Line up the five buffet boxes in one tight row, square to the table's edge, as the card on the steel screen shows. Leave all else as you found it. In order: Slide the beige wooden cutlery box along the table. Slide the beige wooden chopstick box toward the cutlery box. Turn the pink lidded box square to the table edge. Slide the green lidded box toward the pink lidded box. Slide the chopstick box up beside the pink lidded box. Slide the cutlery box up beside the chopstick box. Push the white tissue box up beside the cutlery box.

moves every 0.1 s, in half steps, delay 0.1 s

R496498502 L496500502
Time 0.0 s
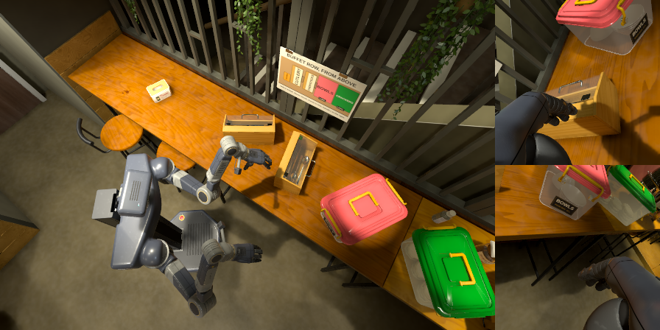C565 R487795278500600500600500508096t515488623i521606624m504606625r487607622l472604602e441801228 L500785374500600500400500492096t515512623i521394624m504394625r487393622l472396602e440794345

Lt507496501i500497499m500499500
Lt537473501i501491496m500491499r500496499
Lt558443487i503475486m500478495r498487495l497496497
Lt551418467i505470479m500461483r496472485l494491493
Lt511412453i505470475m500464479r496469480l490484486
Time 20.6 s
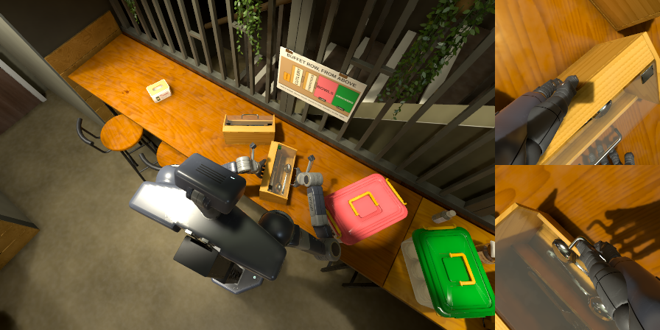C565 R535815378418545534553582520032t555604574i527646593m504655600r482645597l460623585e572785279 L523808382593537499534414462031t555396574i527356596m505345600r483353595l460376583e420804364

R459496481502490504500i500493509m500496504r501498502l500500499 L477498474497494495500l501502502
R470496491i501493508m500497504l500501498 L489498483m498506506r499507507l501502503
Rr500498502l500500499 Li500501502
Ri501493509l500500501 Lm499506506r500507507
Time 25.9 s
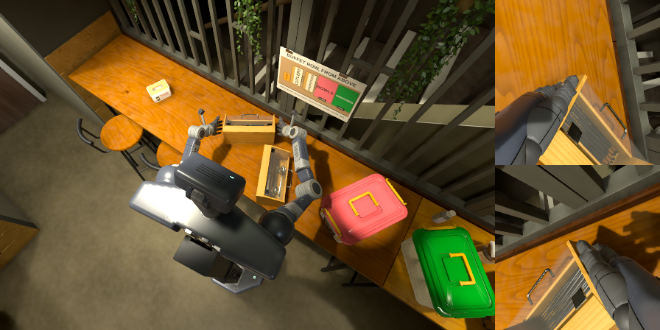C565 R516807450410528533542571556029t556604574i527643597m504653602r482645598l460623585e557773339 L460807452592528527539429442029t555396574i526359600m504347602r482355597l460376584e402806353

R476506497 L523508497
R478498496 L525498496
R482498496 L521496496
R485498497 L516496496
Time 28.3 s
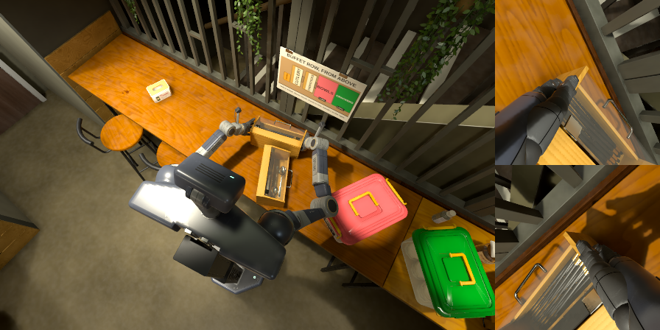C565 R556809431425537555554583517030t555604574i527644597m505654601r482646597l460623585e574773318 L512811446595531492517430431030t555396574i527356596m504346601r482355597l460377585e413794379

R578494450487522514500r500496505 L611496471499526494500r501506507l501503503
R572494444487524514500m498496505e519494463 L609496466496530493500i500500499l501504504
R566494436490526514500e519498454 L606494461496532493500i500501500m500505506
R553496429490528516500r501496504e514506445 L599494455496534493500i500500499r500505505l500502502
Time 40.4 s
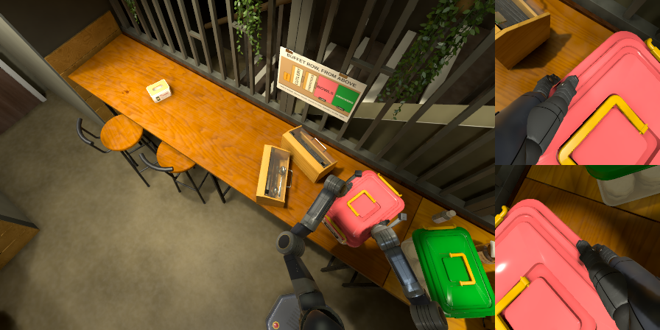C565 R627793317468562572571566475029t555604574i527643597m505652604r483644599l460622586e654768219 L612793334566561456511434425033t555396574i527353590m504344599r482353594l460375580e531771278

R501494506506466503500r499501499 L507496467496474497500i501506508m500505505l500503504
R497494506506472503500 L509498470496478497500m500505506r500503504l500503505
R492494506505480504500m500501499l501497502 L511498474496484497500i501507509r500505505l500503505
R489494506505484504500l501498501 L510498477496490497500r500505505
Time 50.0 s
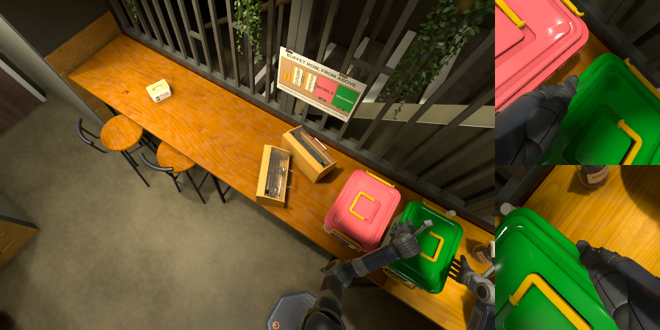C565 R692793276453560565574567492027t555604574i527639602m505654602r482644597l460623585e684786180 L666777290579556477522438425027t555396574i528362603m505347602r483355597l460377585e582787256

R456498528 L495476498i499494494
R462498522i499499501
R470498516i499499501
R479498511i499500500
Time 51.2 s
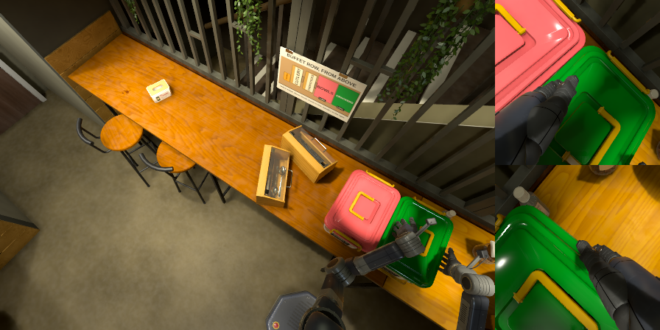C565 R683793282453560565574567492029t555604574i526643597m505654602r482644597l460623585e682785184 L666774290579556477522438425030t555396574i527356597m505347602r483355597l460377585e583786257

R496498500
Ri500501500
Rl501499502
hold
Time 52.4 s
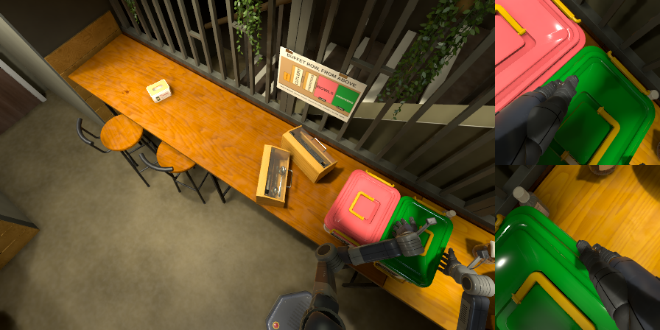C565 R684793282453560565574567492031t555604574i527645595m505654602r482644597l460622587e682785184 L666774290579556477522438425030t555396574i527356597m505347602r483355597l460377585e571777272

Rl501502496 Le465454541
Rl500502495 Le466448538
Rl500503495 Le467446535
Rl500502495 Le475450529
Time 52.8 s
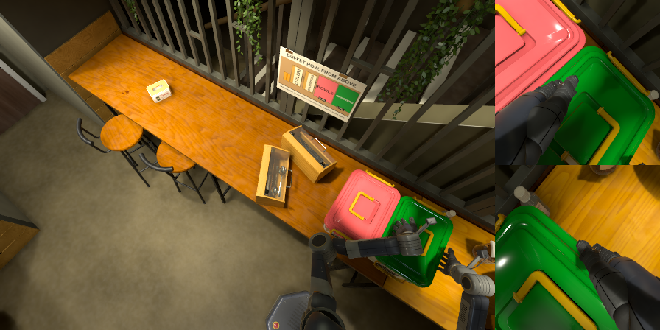C565 R683793282453560565574567492031t555604574i527645595m505654602r482644597l461623585e682785184 L666774290580556477522438425030t555396574i527356597m505347602r483355597l460377585e565769279

Rl499500500
Ri500499501l500498503 L498498496
Rl500499502
Rl500499502
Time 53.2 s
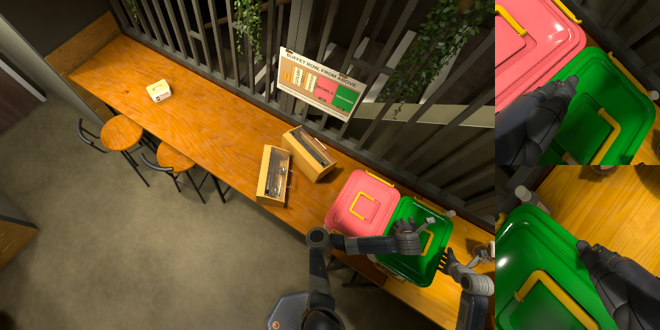C565 R683793282453560565574567492030t555604574i527644596m505654602r482644597l460623584e682785184 L666774290580556477522438425030t555396574i527356597m505347602r483355597l460377585e561763283

Ri500499501
R509496491
R526488480
R527460474502498499500 L496498497
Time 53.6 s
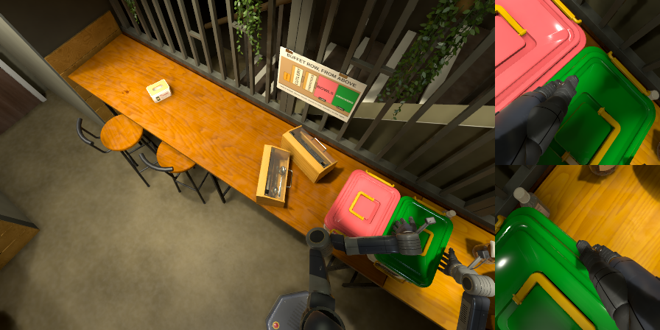C565 R685793281453560565574567492030t555604574i527644597m505654602r482644597l460623585e682785184 L666774290580556477522438425030t555396574i527356597m505347602r483355597l460377585e561763283

R512416480503496496500e529462512 L495498498
R490410485502480495500e533452519 L481498503499500498500
R472442481496454493500 L458496511496498497500
R466476477490438494500 L440494515495496496500e451512501
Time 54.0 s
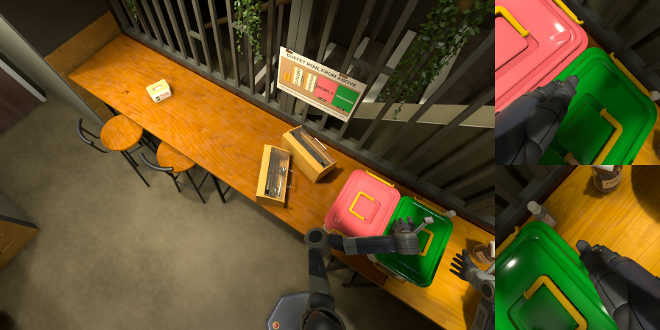C565 R685777276444561556576564505030t555604574i527644597m505654602r482644597l460623585e688778185 L662774291580555477522437426030t555396574i527356597m505347602r483355597l460377585e557765283

R466490477489432492500 L437494517495494496500
R470498477490432489500 L437494517494494497500
R475502477490432489500 L439494516494496497500
R481504476492434489500 L440496515495496496500
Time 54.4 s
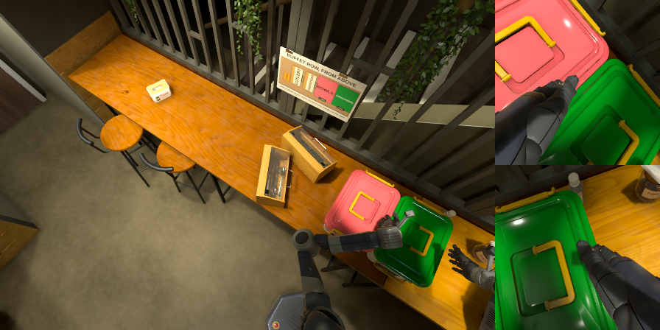C565 R679776271431568523571561534030t555604574i527644597m505654602r482644597l460623585e691773186 L650772295583552478523434429030t555396574i527356597m505347602r483355597l460377585e549767282

R483504477493434486500e513464511 L440496515495496496500e452516489
R484504479493432486500e522452507 L439494514495496496500e451514487
R489504483495432487500e520452508 L438494515495496496500e453516484
R494506485499434485500e517452507 L439496516495496496500e457516482
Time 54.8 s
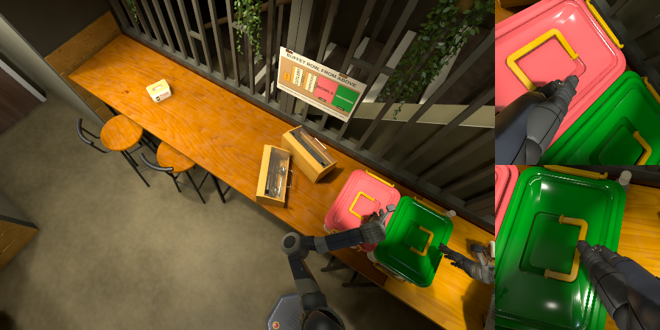C565 R675778265436575484552558563030t555604574i527644597m505654602r482644597l460623585e694765189 L637771299585548479523430432030t555396574i527356597m505347602r483355597l460377585e538771279

R495504487501434484500e510458511 L440496515495496494500e459516481
R498504488502434486500e502468517 L440494515495496494500e460516480
R500506491502434487500e495476521 L440494515495494496500e464514478
R503506496504434487500e493478522 L440494515497494495500e466514477
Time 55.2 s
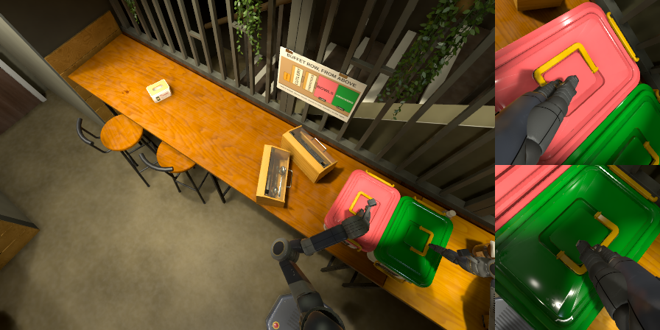C565 R676780262463581455517553583030t555604574i527644597m505654602r482644597l460623585e696756192 L622770304588543481522426436030t555396574i527356597m505347602r483355597l460377585e526776274

R503504501508434485500 L440496515497496495500e465514476
R503504505509432486500 L439496516495496496500
R505504509510432488500 L439494516495496496500
R505506513511434490500 L439496514495496496500
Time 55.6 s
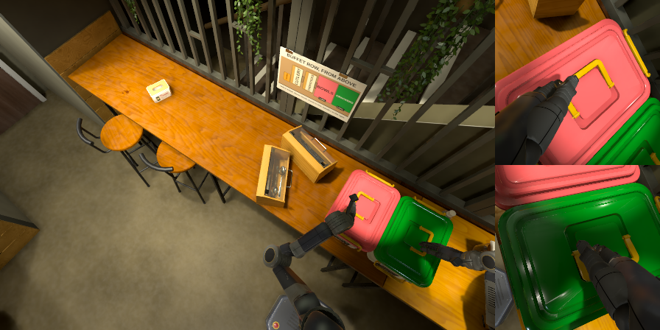C565 R678781263496586450479549585030t555604574i527644597m505654602r482644597l460623585e695752196 L609769308590539482521424439030t555396574i527356597m505347602r483355597l460377585e518779268

R504506516513434491500 L439496514495496496500
R504506521514434493500 L440496515497494495500
R501506524515432494500 L440496515496494493500e475506477
R499504523514440497500 L447496512497496495500
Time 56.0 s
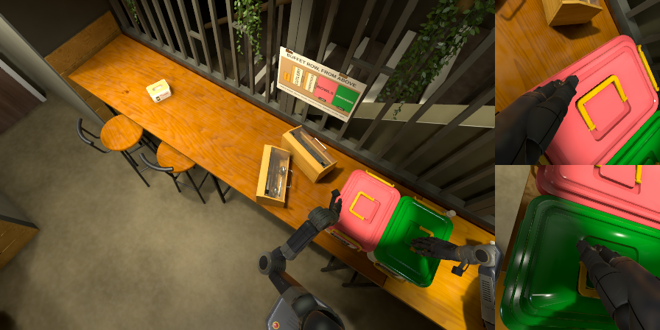C565 R680783269524590464442543569030t555604574i527644597m505654602r482644597l460623585e692751199 L596769312593535485520421442030t555396574i527356597m505347602r483355597l460377585e513782262

R497504520510454497500 L459496508498498496500
R498502513506472499500e494490510 L475496504
R499500503503488501500 L491498500
R503500496
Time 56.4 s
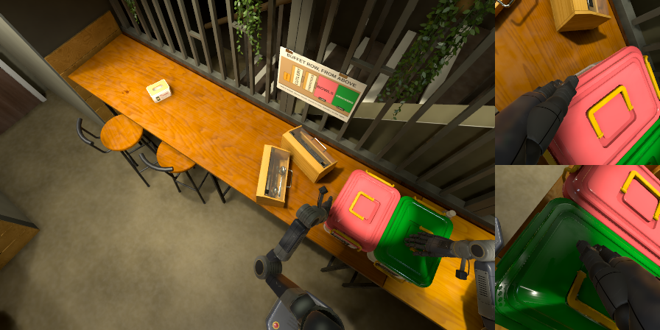C565 R679783273532591475427540555030t555604574i527644597m505654602r482644597l460623585e691749201 L590768314593533485519420443030t555396574i527356597m505347602r483355597l460377585e511782260

hold
hold
hold
hold
R500498496 L502498495
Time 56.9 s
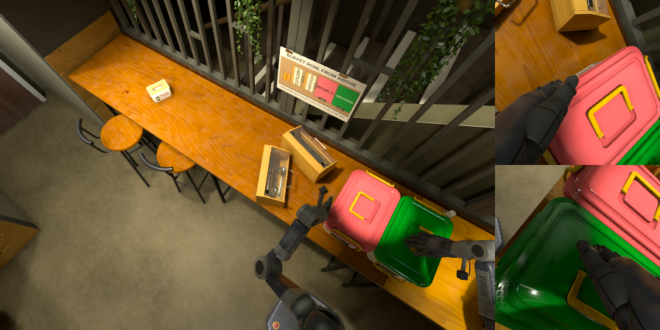C565 R680784273531592475427540556030t555604574i527644597m505654602r482644597l460623585e691749201 L590768314593533485520420443030t555396574i527356597m505347602r483355597l460377585e511782260

R502498495 L503498494
hold
hold
hold
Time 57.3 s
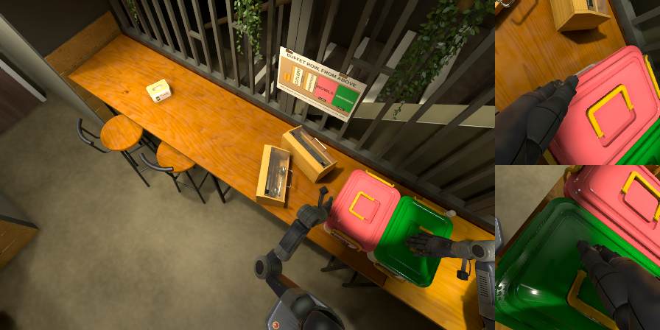C565 R680783273531592475427540556030t555604574i527644597m505654602r482644597l460623585e691749201 L591768313593533485520420443030t555396574i527356597m505347602r483355597l460377585e511782260

hold
B500502499
B500505498
B501510496
B501515494
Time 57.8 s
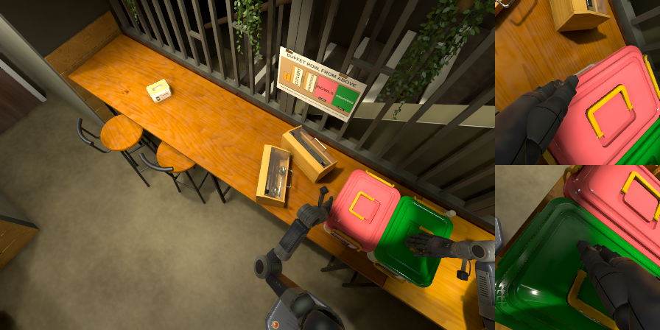C565 R680783273531592475428540556030t555604574i527644597m505654602r482644597l460623585e691749201 L590768314593533485519420443030t555396574i527356597m505347602r483355597l460377585e510782261

B501521492
B502526490
B503530488
B503534486
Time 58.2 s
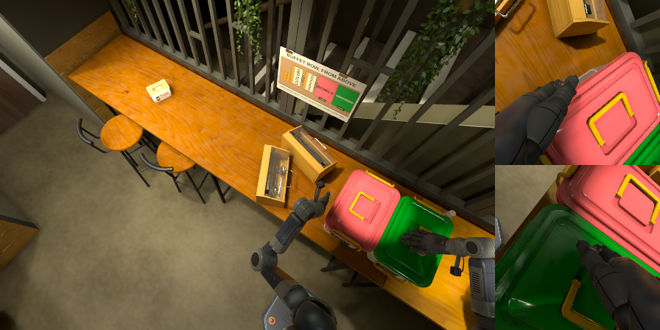C565 R675783276531592474429540558030t555604574i527644597m505654602r482644597l460623585e685749204 L587768320593533482518420443030t555396574i527356597m505347602r483355597l460377585e506782268

B503538485
B503542483
B503545482
B504549480
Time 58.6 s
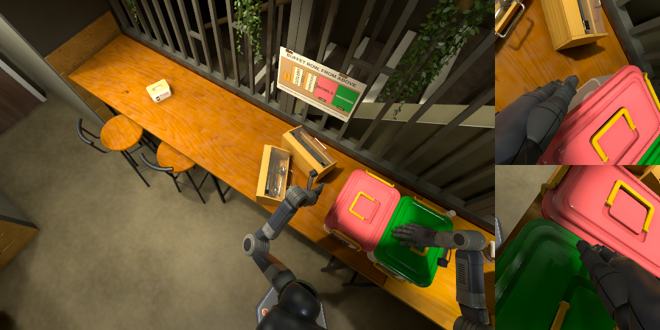C565 R666784283529592472432540562030t555604574i527644597m505654602r482644597l460623585e670749211 L580768332591533477515420442030t555396574i527356597m505347602r483355597l460377585e496782286

B504552479
B505555478
B505557477
B505559476
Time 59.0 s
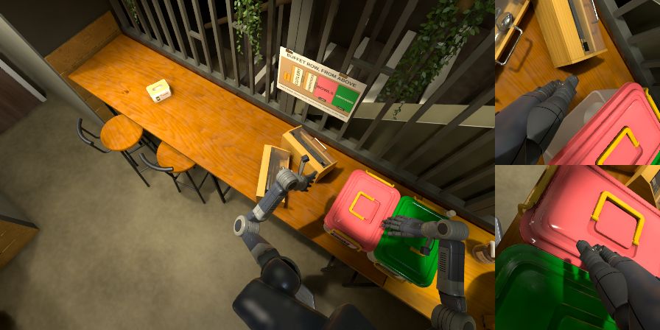C565 R656783292527592471436540566030t555604574i527644597m505654602r482644597l460623585e659749218 L573768345590533472511420441030t555396574i527356597m505347602r483355597l460377585e488782301

B505561475
B505563475
B505564475
B505564474
